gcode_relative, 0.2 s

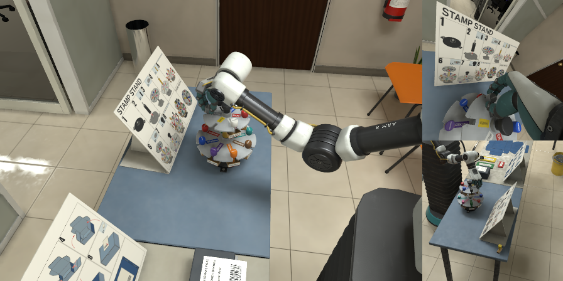R 607 -364 231, 1 -1 -100, 86 -51 1, 15, tips 15 32 124, 24 61 125, 6 62 125, -10 43 56, -22 42 51. Base. Camera 291 373 888, 27 -65 -71, -93 -37 -1

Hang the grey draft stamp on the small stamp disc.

G91 G1 X-0.9 Y0.0 Z-4.5 A0.0 B0.0 C0.0 S0.0
